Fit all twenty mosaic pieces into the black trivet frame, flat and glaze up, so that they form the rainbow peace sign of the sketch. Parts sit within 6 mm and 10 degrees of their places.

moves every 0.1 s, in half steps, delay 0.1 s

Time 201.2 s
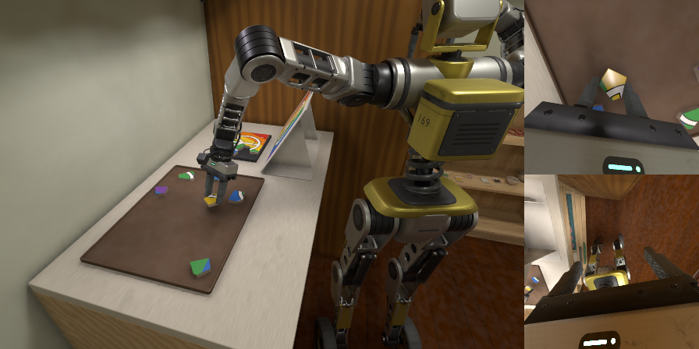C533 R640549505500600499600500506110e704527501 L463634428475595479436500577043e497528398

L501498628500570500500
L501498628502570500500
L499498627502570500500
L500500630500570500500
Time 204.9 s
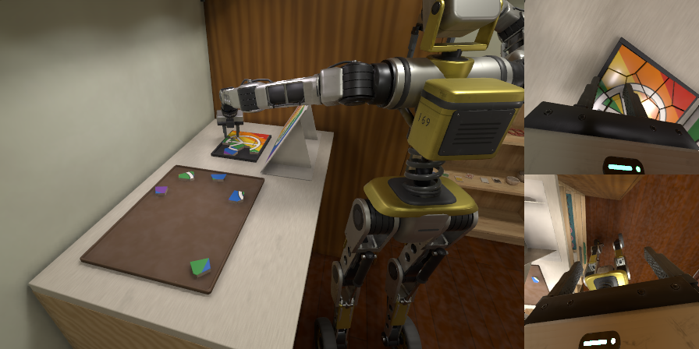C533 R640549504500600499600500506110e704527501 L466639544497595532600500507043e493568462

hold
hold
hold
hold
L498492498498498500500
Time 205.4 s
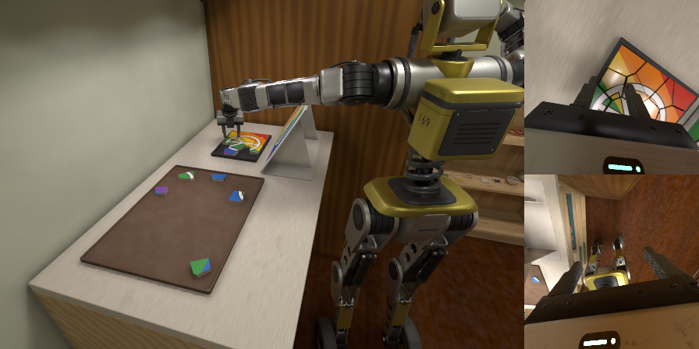C533 R640549504500600499600500506110e704527501 L466639544497595532600500507050e493568462

L495484491498496498500
L488478476498490500500
L478476458498482500500
L464482432496472499500
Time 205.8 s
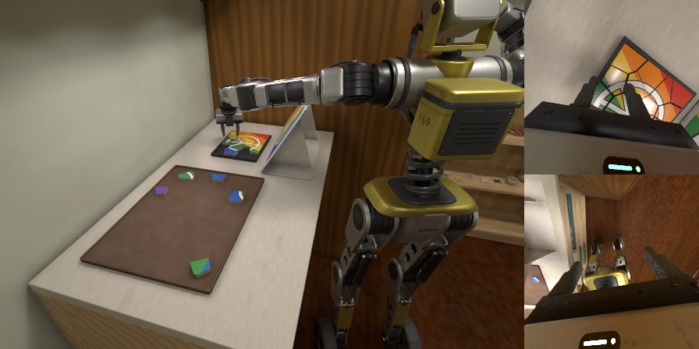C533 R640549505500600499600500506110e704527501 L464635541496595531599500513050e491565457

L455490410496462499500
L446496392496454497500
L441500382494450497500
L440500377494448497500
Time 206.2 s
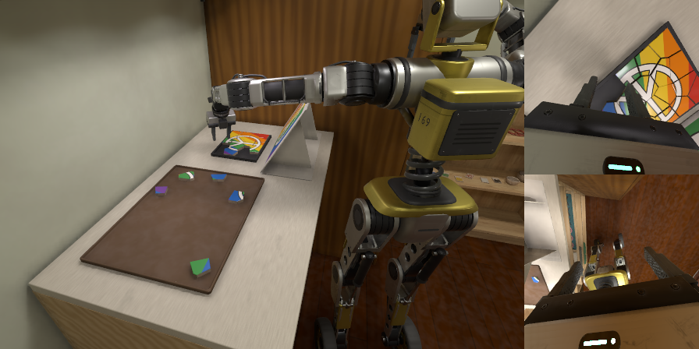C533 R640549504500600499600500506110e704527501 L453633520488596526590500543050e485558440

L440500377495448495500
L438500377495448495500
L438502377495448495500
L438502377495448495500
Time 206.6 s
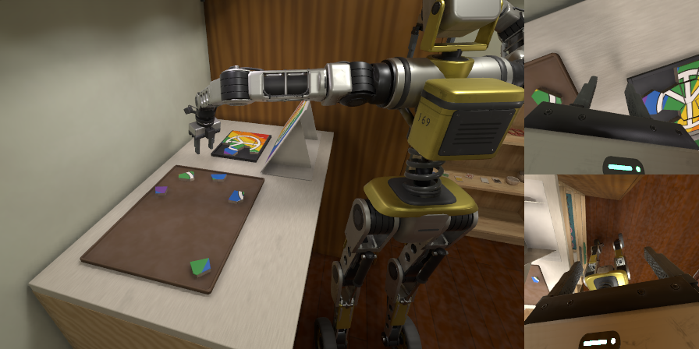C533 R640549504500600499600500506110e704527501 L439633492483597516566500575050e485549428

L438500375497448495500e503478466
L440500375497448495500e504486472
L442500380497448493500
L446500389497452493500
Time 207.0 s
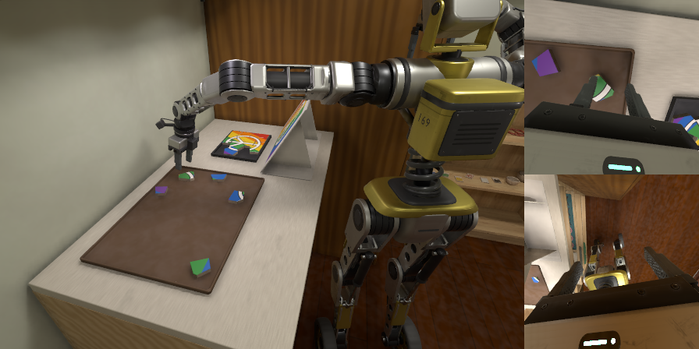C533 R640549504500600499600500506110e704527501 L425634465482598506531500595050e486546422

L452502402499458496500
L463506423498468498500
L474510445498478498500
L485510469500488498500
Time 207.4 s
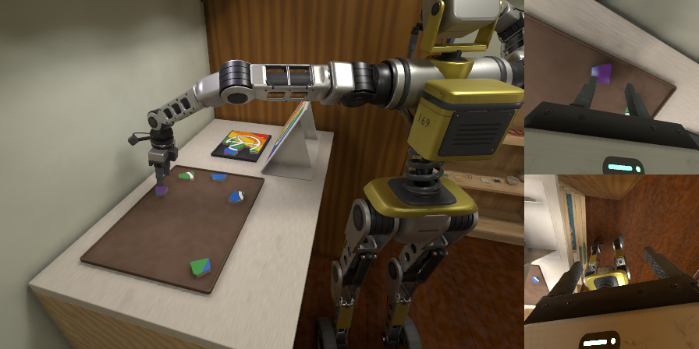C533 R640548504500600499600500506110e704527501 L416634445485599501502500600050e485548424

L492508487500494500500
L497504495
hold
hold
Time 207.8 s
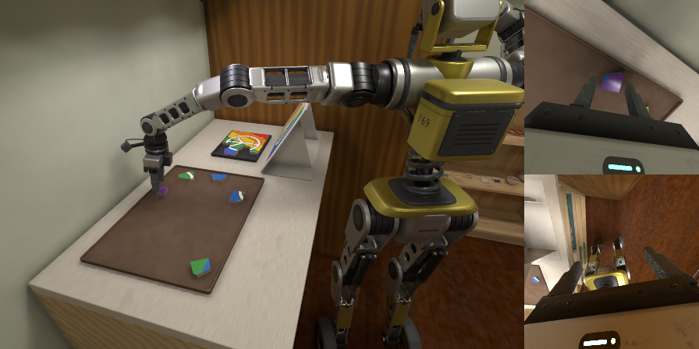C533 R640549504500600499600500506110e704527501 L414636442485599500498500600050e485550425

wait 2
L502502502
L502506502
L502510502
L502514502
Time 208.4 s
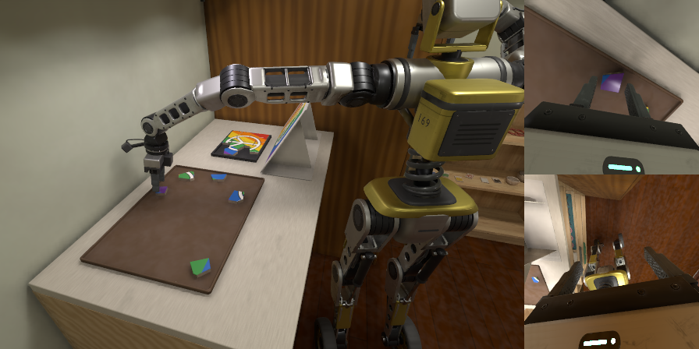C533 R640549504500600499600500506110e704527501 L414637442485599500498500600050e485550426

L500518500
L500520500
L500516500
L500510498
